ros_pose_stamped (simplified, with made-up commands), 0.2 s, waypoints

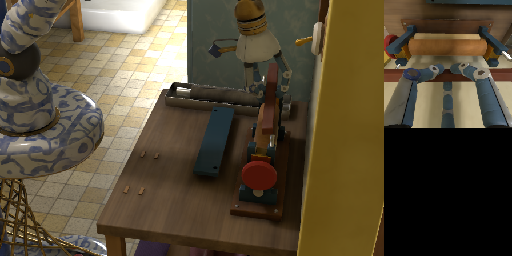R 635 22 216, 24 1 -97, 45 88 12, 22, tips 0 -17 146, 14 6 144, -22 12 148. Base. Camera 726 -1081 840, -19 82 -55, 97 22 0
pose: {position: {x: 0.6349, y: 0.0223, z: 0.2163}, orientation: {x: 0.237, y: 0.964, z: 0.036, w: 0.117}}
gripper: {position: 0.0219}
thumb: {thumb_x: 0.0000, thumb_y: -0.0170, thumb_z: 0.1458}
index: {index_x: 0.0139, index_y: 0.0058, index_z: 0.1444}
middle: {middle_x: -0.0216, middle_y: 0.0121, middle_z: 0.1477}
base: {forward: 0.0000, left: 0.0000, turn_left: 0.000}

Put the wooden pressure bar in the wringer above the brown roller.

pose: {position: {x: 0.6313, y: 0.0224, z: 0.2129}, orientation: {x: 0.253, y: 0.957, z: 0.034, w: 0.135}}
gripper: {position: 0.0068}
thumb: {thumb_x: 0.0000, thumb_y: -0.0126, thumb_z: 0.1440}
index: {index_x: 0.0081, index_y: 0.0082, index_z: 0.1425}
middle: {middle_x: -0.0088, middle_y: 0.0038, middle_z: 0.1424}
base: {forward: -0.0002, left: 0.0004, turn_left: 0.000}
